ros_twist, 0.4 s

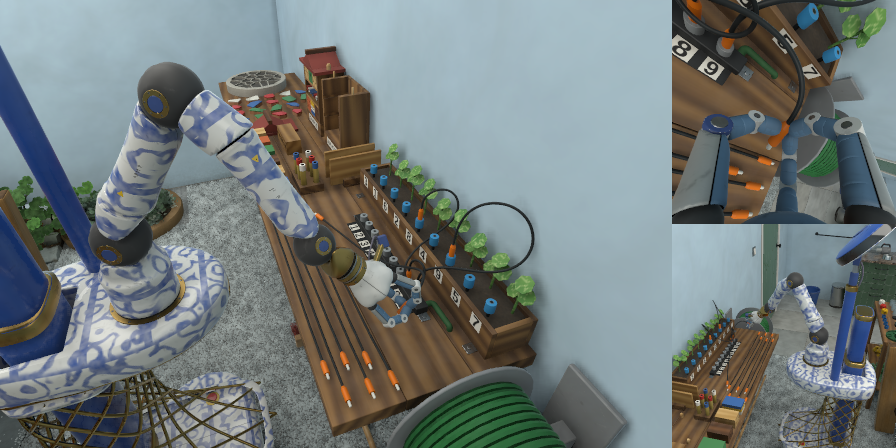R 572 -253 118, 68 -21 -70, 4 -95 32, 7, tips 0 -12 131, 8 9 131, -4 10 131. Base. Camera 279 -726 750, 24 76 -61, 95 -32 -3

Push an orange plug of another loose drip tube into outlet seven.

twist: {linear: {x: 0.052, y: 0.216, z: 0.002}, angular: {x: 0.42, y: -0.21, z: -0.33}}
gripper: {position: 0.007}
thumb: {thumb_x: 0.000, thumb_y: -0.005, thumb_z: 0.003}
index: {index_x: 0.005, index_y: 0.002, index_z: 0.008}
middle: {middle_x: -0.007, middle_y: 0.002, middle_z: 0.008}
cmd_vel: {linear: {x: 0.000, y: 0.000}, angular: {z: 0.000}}
